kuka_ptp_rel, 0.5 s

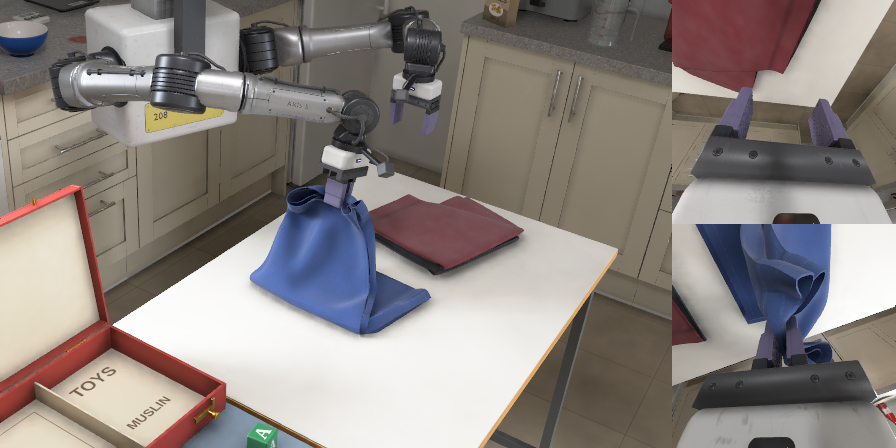R joints 109 0 -111 65 107 -91 46, 596 20 179, 5 -23 -97, 23 -94 24, 10. L joints 107 60 -91 106 102 -101 -28, 484 330 229, 0 0 -100, -97 -26 0, 71. Torso joints 293. Base. Camera 1677 -999 969, -63 60 -50, 65 76 8

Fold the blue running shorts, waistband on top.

R: PTP_REL {A1 -4.94, A2 -8.83, A3 -3.27, A4 -5.60, A5 -3.73, A6 -0.34, A7 3.37}
R: GRIP(6.0)
